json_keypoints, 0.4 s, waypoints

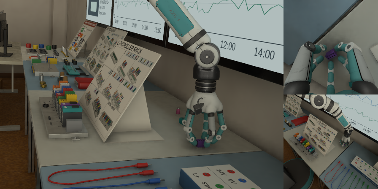R 630 -338 804, 6 -3 -100, 6 100 -3, 46, tips 0 -31 146, 29 -9 146, 18 25 146, -18 25 147, -29 -9 146. Base. Camera 124 -1185 1160, 32 92 -24, 95 -31 9
{"arm": {"points": [621.9, -333.3, 924.0, 627.6, -370.4, 805.3, 631.7, -304.7, 803.3], "thumb": [0.0, -30.9, 146.4], "index": [28.9, -9.3, 146.3], "middle": [18.1, 25.0, 146.4], "ring": [-18.0, 25.3, 146.6], "little": [-28.9, -9.5, 146.4]}, "base": [0.0, 0.0, 0.000]}

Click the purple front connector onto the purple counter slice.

{"arm": {"points": [621.9, -333.3, 923.0, 628.0, -365.9, 804.2, 631.6, -309.4, 802.4], "thumb": [0.0, -25.9, 146.4], "index": [24.9, -8.3, 146.3], "middle": [15.1, 21.0, 146.4], "ring": [-14.9, 21.2, 146.6], "little": [-24.9, -8.5, 146.4]}}
